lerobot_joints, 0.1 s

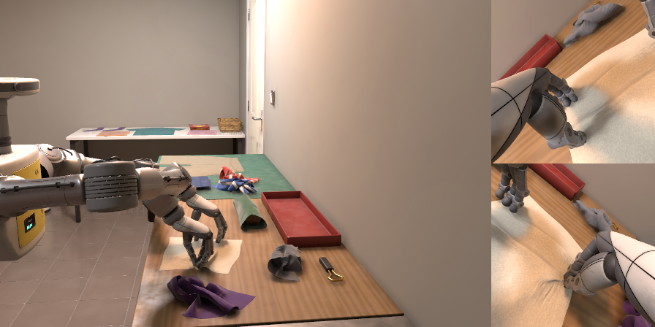R joints 92 51 -87 109 -121 70 -94, 603 -82 18, 0 0 -100, 100 1 0, 0, tips 17 43 135, 23 53 135, 7 55 135, -11 52 131. L joints 62 48 -62 121 42 -84 72, 635 100 16, 0 0 -100, -99 17 0, 56, tips 13 -15 134, 25 -87 135, 7 -87 135, -12 -87 132. Torso joints 553. Base. Camera 601 -1314 571, 11 97 -21, 99 -11 1
{"right_j1.pos": 92.5, "right_j2.pos": 51.0, "right_j3.pos": -87.0, "right_j4.pos": 108.7, "right_j5.pos": -120.5, "right_j6.pos": 70.0, "right_j7.pos": -94.3, "right_grip.pos": 0, "right_thumb_x.pos": 17.3, "right_thumb_y.pos": 43.3, "right_thumb_z.pos": 134.6, "right_index_x.pos": 22.8, "right_index_y.pos": 52.6, "right_index_z.pos": 134.8, "right_middle_x.pos": 7.4, "right_middle_y.pos": 55.4, "right_middle_z.pos": 135.5, "right_ring_x.pos": -11.4, "right_ring_y.pos": 51.6, "right_ring_z.pos": 131.4, "left_j1.pos": 61.8, "left_j2.pos": 48.0, "left_j3.pos": -62.0, "left_j4.pos": 121.1, "left_j5.pos": 42.0, "left_j6.pos": -84.0, "left_j7.pos": 72.5, "left_grip.pos": 54, "left_thumb_x.pos": 12.7, "left_thumb_y.pos": -14.8, "left_thumb_z.pos": 134.3, "left_index_x.pos": 25.2, "left_index_y.pos": -87.0, "left_index_z.pos": 135.4, "left_middle_x.pos": 6.6, "left_middle_y.pos": -86.6, "left_middle_z.pos": 135.0, "left_ring_x.pos": -11.7, "left_ring_y.pos": -87.5, "left_ring_z.pos": 131.7, "t1.pos": 553.4, "forward.pos": 0.0, "left.pos": 0.0, "turn_left.pos": 0.0}

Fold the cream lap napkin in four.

{"right_j1.pos": 92.3, "right_j2.pos": 50.9, "right_j3.pos": -87.1, "right_j4.pos": 108.6, "right_j5.pos": -120.7, "right_j6.pos": 70.0, "right_j7.pos": -94.3, "right_grip.pos": 0, "right_thumb_x.pos": 21.6, "right_thumb_y.pos": 75.7, "right_thumb_z.pos": 119.3, "right_index_x.pos": 20.9, "right_index_y.pos": 37.6, "right_index_z.pos": 127.1, "right_middle_x.pos": 5.9, "right_middle_y.pos": 44.6, "right_middle_z.pos": 129.9, "right_ring_x.pos": -11.4, "right_ring_y.pos": 51.5, "right_ring_z.pos": 131.4, "left_j1.pos": 61.8, "left_j2.pos": 47.9, "left_j3.pos": -62.0, "left_j4.pos": 121.0, "left_j5.pos": 42.1, "left_j6.pos": -84.0, "left_j7.pos": 72.4, "left_grip.pos": 54, "left_thumb_x.pos": 12.5, "left_thumb_y.pos": -14.9, "left_thumb_z.pos": 134.3, "left_index_x.pos": 24.2, "left_index_y.pos": -86.0, "left_index_z.pos": 135.4, "left_middle_x.pos": 6.6, "left_middle_y.pos": -86.8, "left_middle_z.pos": 135.1, "left_ring_x.pos": -11.2, "left_ring_y.pos": -86.7, "left_ring_z.pos": 132.0, "t1.pos": 553.1, "forward.pos": -0.1, "left.pos": -0.1, "turn_left.pos": 0.0}
